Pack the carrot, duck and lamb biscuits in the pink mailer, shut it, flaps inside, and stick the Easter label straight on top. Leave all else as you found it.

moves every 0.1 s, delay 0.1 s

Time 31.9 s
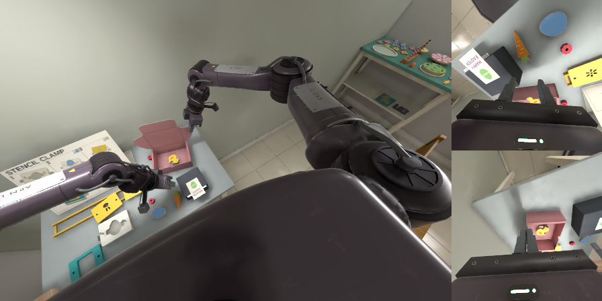C560 R455648363468594489533500405002e540561336 L437659297508597523400507506045e379560238

L511522476499499505500
L507520488499499504500
L503513495
L501507498499500501500
hold
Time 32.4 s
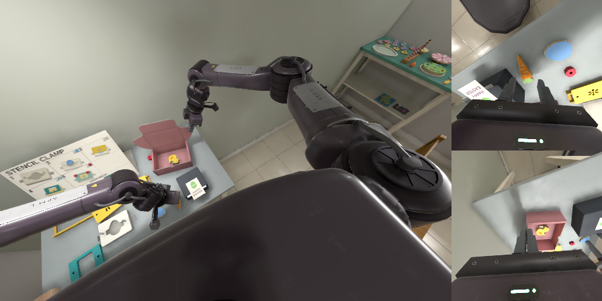C560 R455648363468594489533500405002e540561335 L441669287502598521400501504045e381567239

hold
hold
L500504500
L500510501500499501500
L501516503
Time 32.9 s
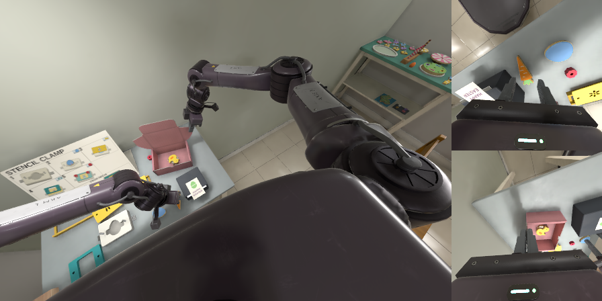C560 R455648363468594489533500405002e540561335 L441671288501598521400500504045e381568240

L501519504501499500497e506508506
L500518503
L500514502500500500500
L501509501
L501504500
